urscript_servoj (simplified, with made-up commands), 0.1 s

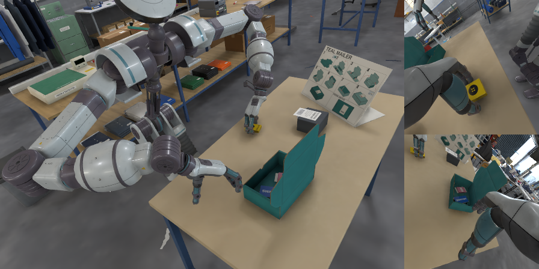R joints 72 72 -51 120 86 -58 -21, 609 -284 993, 8 -5 -100, 50 87 0, 119, tips 21 -14 152, 30 130 153, 6 130 155. L joints 81 88 -96 133 89 -32 -43, 370 277 820, -2 -1 -100, -24 97 -1, 69, tips 21 -14 153, 30 -103 154, 6 -104 154. Torso joints 477. Base. Camera 1049 -662 1673, -61 52 -60, 73 67 -17
right: servoj([1.2643, 1.2604, -0.8975, 2.0916, 1.5081, -1.0150, -0.3598])
right: rq_move(0)
right: set_thumb([0.021, -0.014, 0.152])
right: set_index([0.030, 0.130, 0.153])
right: set_middle([0.006, 0.130, 0.155])
left: servoj([1.4206, 1.5322, -1.6833, 2.3282, 1.5548, -0.5662, -0.7500])
left: rq_move(107)
left: set_thumb([0.021, -0.014, 0.153])
left: set_index([0.030, -0.103, 0.154])
left: set_middle([0.006, -0.104, 0.154])
set_torso([0.477])
set_base([0.000, 0.000, 0.0000])

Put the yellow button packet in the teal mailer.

right: servoj([1.2654, 1.2595, -0.8972, 2.0918, 1.5076, -1.0163, -0.3586])
left: servoj([1.4165, 1.5330, -1.6868, 2.3244, 1.5653, -0.5550, -0.7672])
left: rq_move(104)
left: set_thumb([0.021, -0.013, 0.153])
left: set_middle([0.006, -0.102, 0.154])
